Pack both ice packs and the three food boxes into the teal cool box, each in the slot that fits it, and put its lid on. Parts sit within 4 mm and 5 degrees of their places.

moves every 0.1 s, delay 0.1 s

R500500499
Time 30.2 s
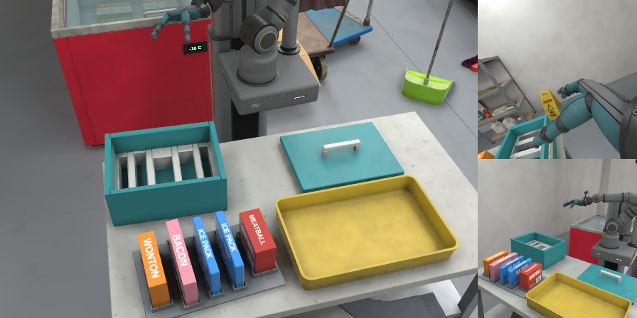C545 R458683550477540411403503526081t513490603i518589604m503590605e559667629

hold
Re503500496
hold
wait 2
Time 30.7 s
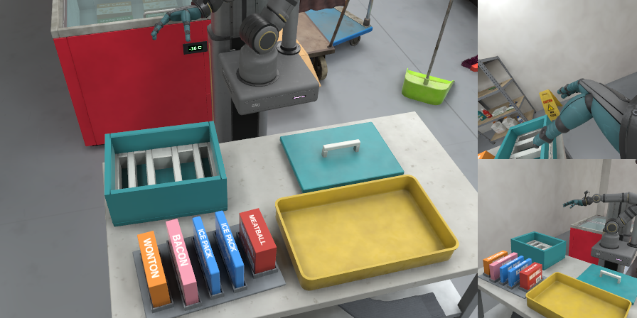C545 R458683550477540411404503526081t513490603i518589604m503590605e559667628

hold
B500498499
B501491493
B503478483
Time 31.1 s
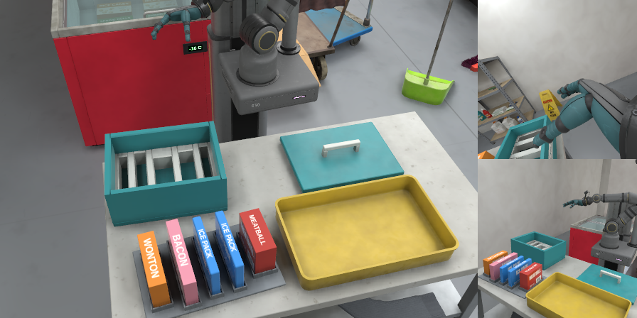C545 R456683550476539411404502527081t513490603i518589604m503590605e558667627

B505464472
B505453463
B506445457
B506440453
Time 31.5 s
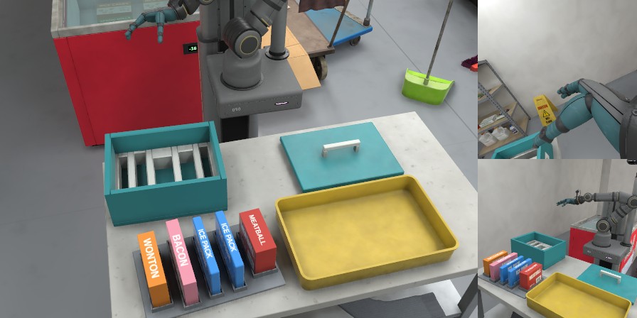C545 R435683549469540414406503535081t513490603i518589604m503590605e546667619

B506438452
R499500499 B506441454
B506447459
B505456465
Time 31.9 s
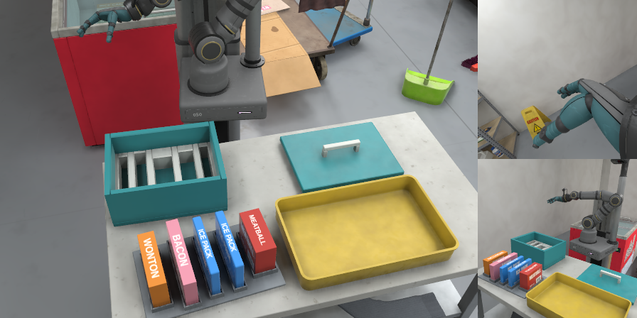C545 R401684552457540419412503548081t513490603i518589604m503590605e522667606

B504467474
B502481485
hold
hold
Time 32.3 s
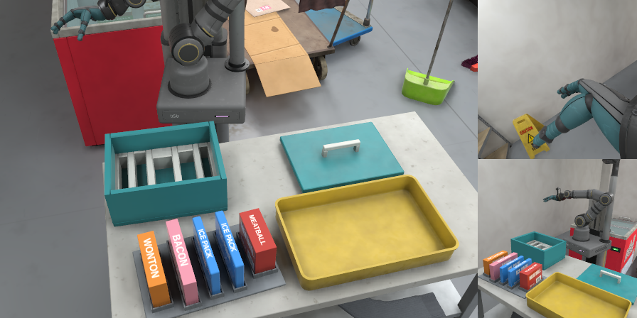C545 R385684555452540422416503553081t513490603i518589604m503590605e506667600

hold
hold
hold
hold
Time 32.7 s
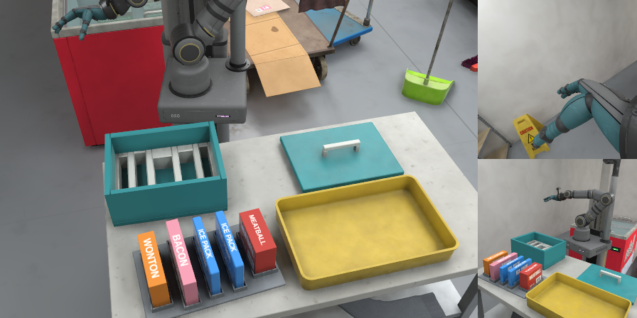C545 R386683555452540422415503553081t513490603i518589604m503590605e507667600

R503502491501499500500t500501501i500499501m500498500
R508505482502497499500t500507501i500493501m500493500
R515509470503495498500t500511501i500488501m500488500
R521512460504493498500t500514501i500490500m500488500
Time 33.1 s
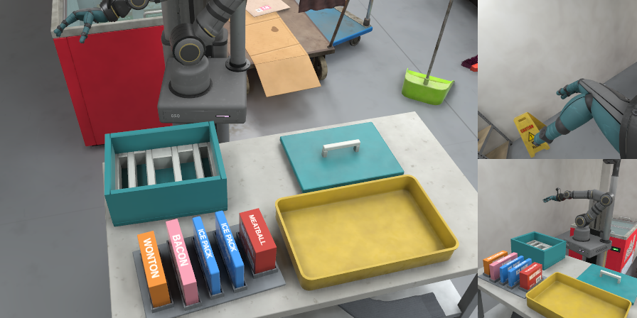C545 R388685552454541421414502552078t513494604i518583606m503585605e507667600

R526515452505491497500t500512500i500494499m500488500
R530517447505490497500t500512500i500493499m500488500
R532517446505489497500t500512500i500490500m500488500
R534518445505489497500t500505500i500489500m500495500
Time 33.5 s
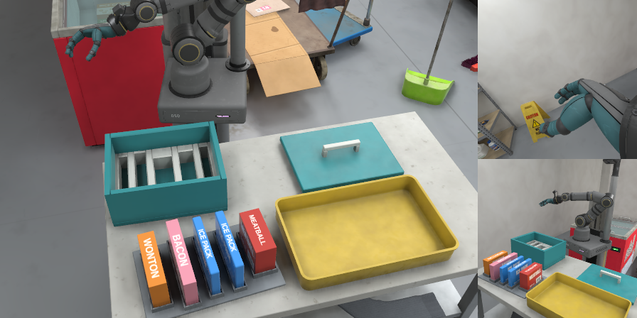C545 R399691532465548419409502541046t513511605i518570606m503568605e510669596

R535518446506489497500t500504500i500496500m500495500
R535517446506489496500t500503500i500496500
R536517447506489496500t500507499i500495499m500497499
R537517447505489496500t500501500i500497500m500498500
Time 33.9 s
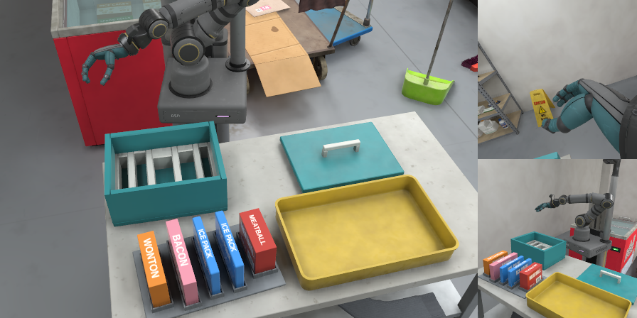C545 R412698513477555420405503529034t513516605i518563605m503563605e510669593

R538518448505489497500t500504499i500496499m500498499
R539518448505489497500t500499500i500501500m500500501
R540517449506489497500
R541517450506489496500
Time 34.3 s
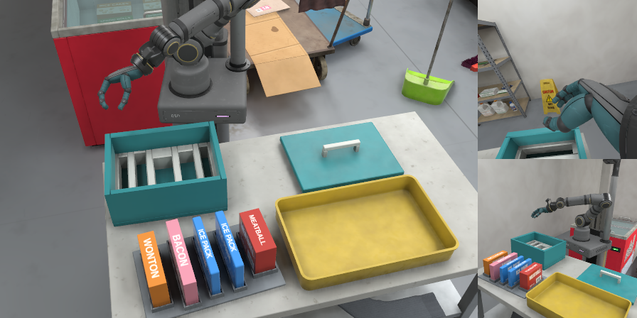C545 R427704494489561421402505517032t513518604i518562605m504562606e509669587

R541517451506489496500
R541518451505489496500m500500499
R542517452505489497500
R543517453505489497500
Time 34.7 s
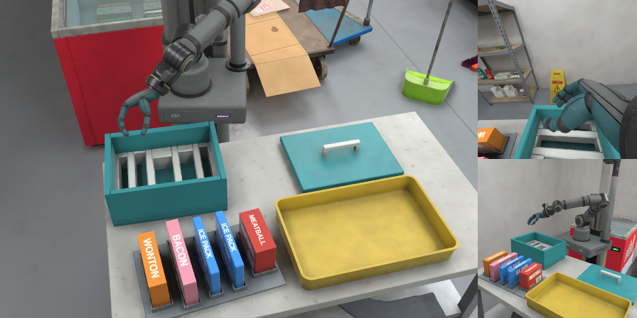C545 R442711477502567425400508505033t513517604i518562605m504562605e508669579

R544517454505489497500
R545517455505489496500
R546517456506489496500
R546517456506489497500
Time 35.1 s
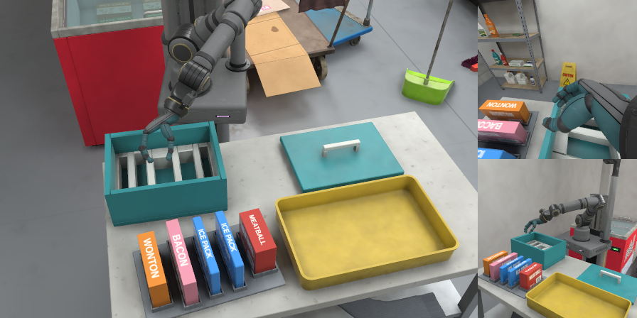C545 R459718461514571431401513493033t513517604i518562605m504562605e506672569

R546517457505489497500
R547517457505489497500
R548517458505489496500
R548517460505490497500
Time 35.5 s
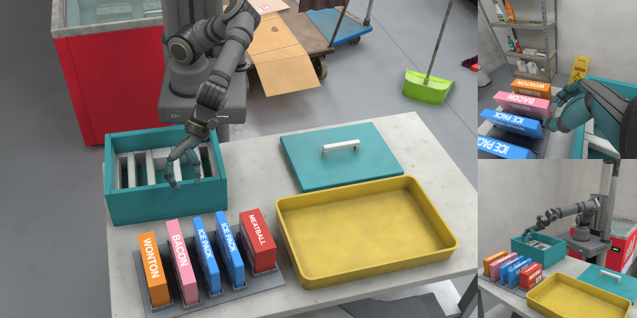C545 R475724447524575438403516482033t513517604i518562605m504562605e506676561

R545515464505490497500
R540513468504491497500
R530510476503493498500
R520507483502495498500
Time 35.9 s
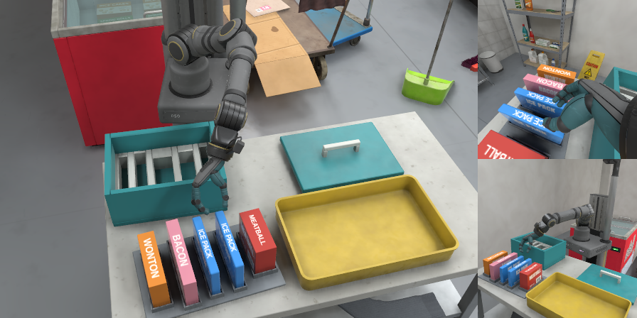C545 R491730435533578446406521473033t513517604i518562605m504562605e503685549

R511503491
hold
R500500500
hold
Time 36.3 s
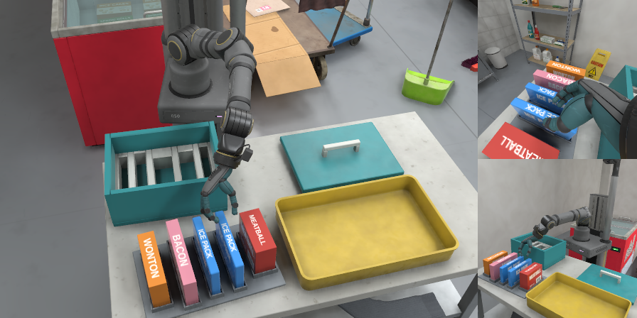C545 R495731432536578449407523470033t513517604i518562605m504562605e500689544

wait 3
R498499500
R498498500
hold
hold
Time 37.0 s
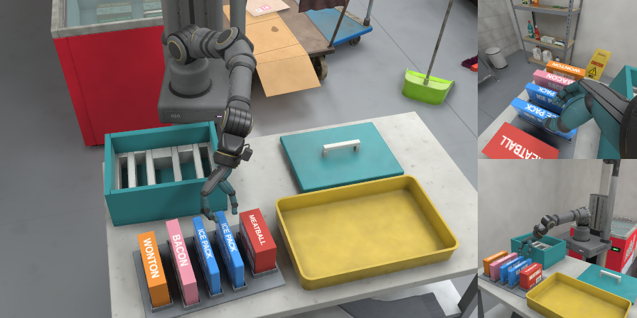C545 R495731432536578448407523470033t513517604i518562605m504562605e501689545

hold
R500505497
R501511493
R502519489
R503523487
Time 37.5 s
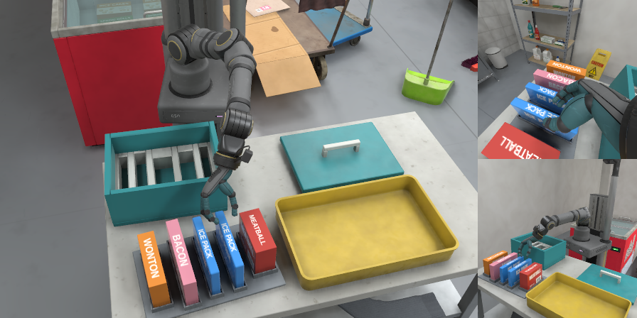C545 R496732431536578449407523470033t513517604i518562605m504562605e500690543

R503524488
R502523489
R502519492
R501515494t500502500i500498500m500498500
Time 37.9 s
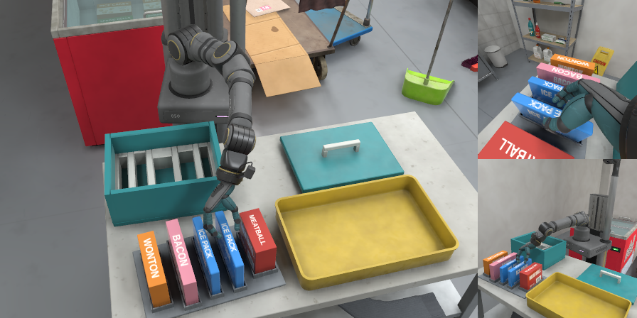C545 R497741426536578449407523470033t513517604i518562605m504562605e498697539

R499508497t500504500i500496500m500496500
Rt500504500i500496500
Rt500504500i500496500m500496500
R499499500t500503500i500496500m500496500
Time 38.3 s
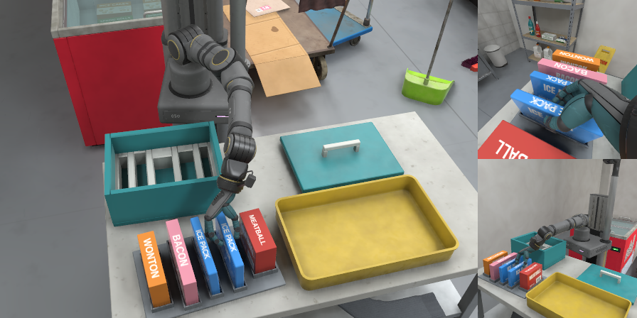C545 R497745425536578448407523470026t513520604i518559605m504559605e497700537

Rt500503500i500496500m500496500
Rt500504500i500496500m500501500
Rt500499500i500496500
Rt500501500i500499500m500499500
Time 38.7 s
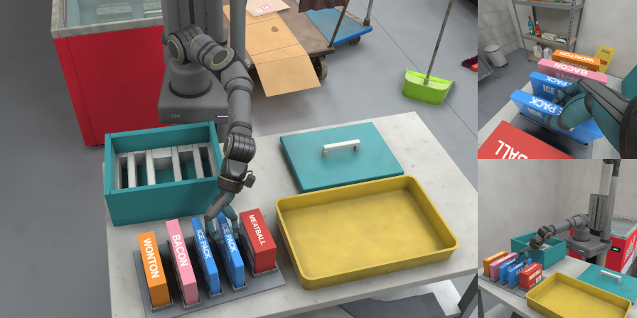C545 R497745425536578448407523470021t513522605i518555605m504557605e497700537

Rt500505499i500497499m500497500
Rt501512497i500495498m500496499
Rt501515496i500492498m500496499
hold
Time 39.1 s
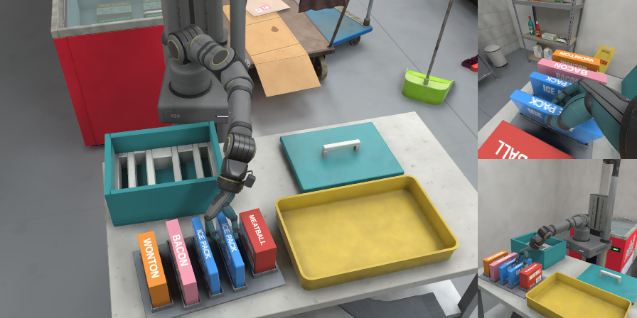C545 R497745425536578448407523470020t513522604i518554605m503556605e497700537

Ri499492497m500495498
Re505509502
Re507514501
R499500500i500492498m500496499e507517501
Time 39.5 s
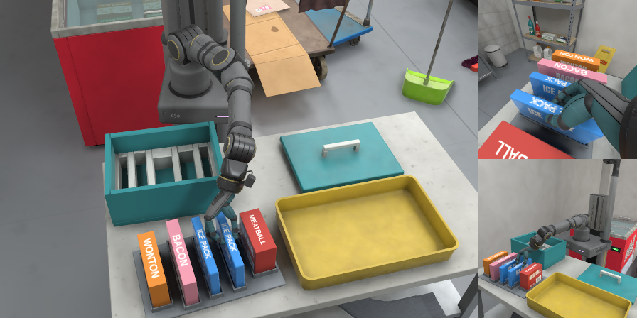C545 R497745425536578448407523470019t512523604i517553605m503555605e498703537

Re505517501
R499497500
R499489500
R499477500500500500500
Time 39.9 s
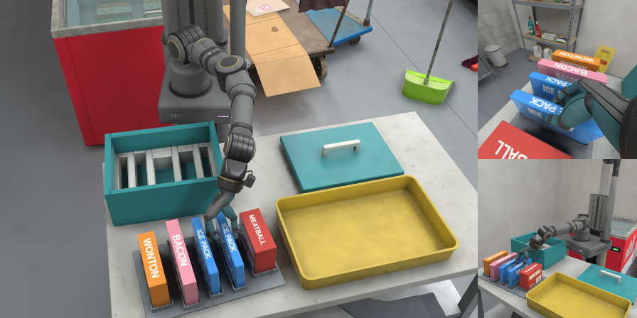C545 R497745425536578449407523470019t512523604i518553605m503556605e499707537

R499460500
R499447501
R498437504
R495435510499500500500
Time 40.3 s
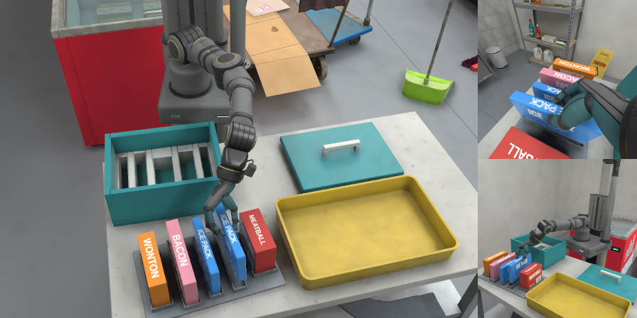C545 R497731425536578449407523470019t512524604i518554605m503556605e495700536

R491440523499501500500
R486451537498502500500e532465538
R481469551498503500500
R478485560499503499500
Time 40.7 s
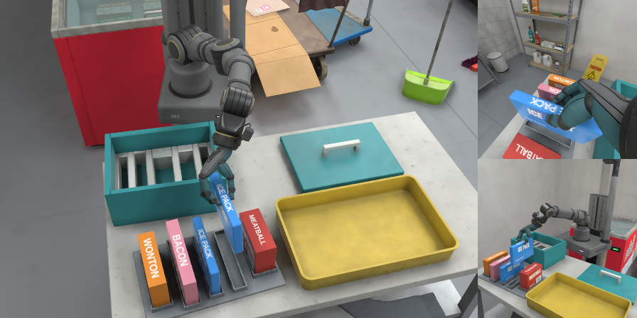C545 R495712431535577447407522471018t512524604i518554605m503556605e499692542

R478496565499504499500t503513497m500495498
R479500567499504500500
R482501568499504500500
R484501568499504500500
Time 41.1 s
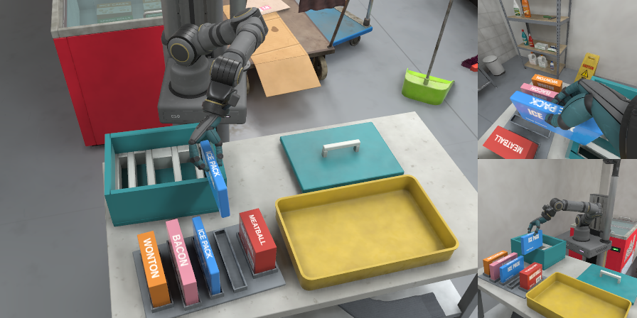C545 R488708453534575444406523474018t512524604i518554605m503556605e512682564

R486500567499504500500e514497562
R488500566499504500500e512504560
R491500561499503500500
R493500552499503500500
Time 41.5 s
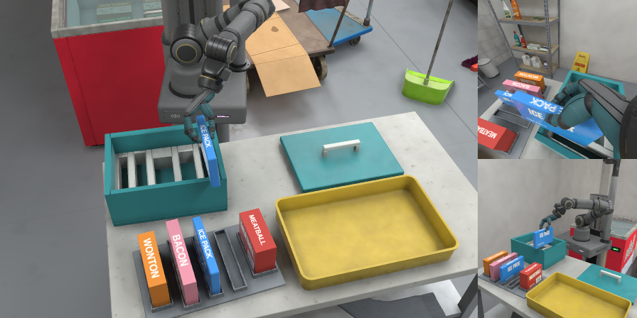C545 R483708477531574441405522478018t513524605i518554605m503556605e518679587

R494500539
R496499526499502500500
R497499513
R498499505
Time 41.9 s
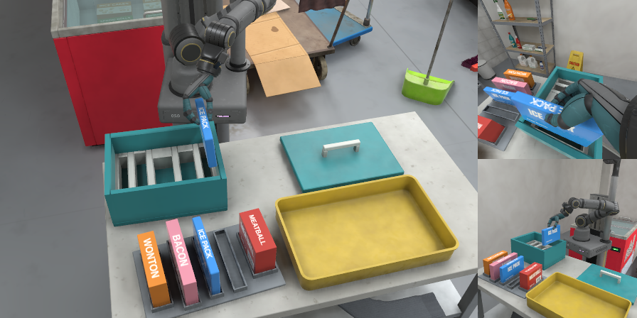C545 R481709493530573439405522480018t513524605i518554605m503556605e519682602

hold
hold
Re502504498
Re506509495
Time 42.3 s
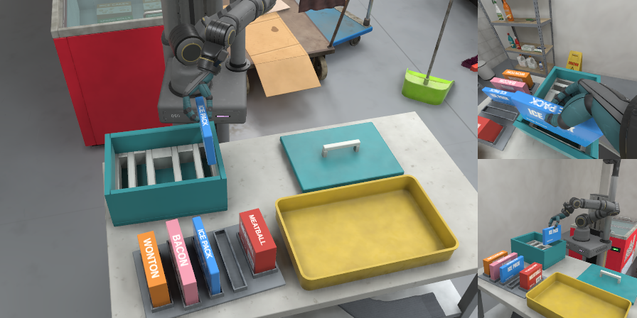C545 R481709494530573438404522480018t513524605i518554605m503556605e519683603

Re509515493
R499501500e509516494
R499510500499501502500e506512501
R500520499497501504500e501506509
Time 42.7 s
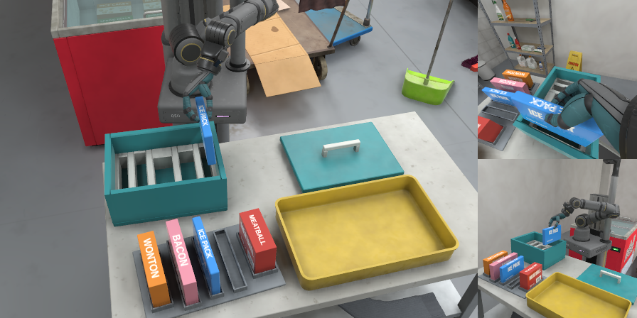C545 R481709494529573438404522480018t513524605i518554605m503556605e522687601

R500532499496501505500e498501515
R500537500496501505500e498503513
R499533500e501505509
R499526500e501504503
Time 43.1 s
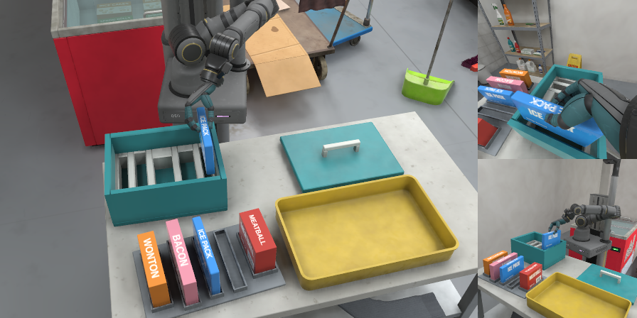C545 R481719494525572435403516481018t513524605i518554605m503556605e522689605

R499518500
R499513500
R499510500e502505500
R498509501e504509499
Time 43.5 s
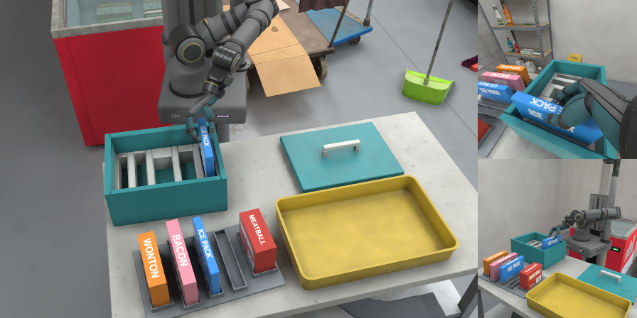C545 R481727494524572434403515481018t513524605i518554605m503556605e522691605

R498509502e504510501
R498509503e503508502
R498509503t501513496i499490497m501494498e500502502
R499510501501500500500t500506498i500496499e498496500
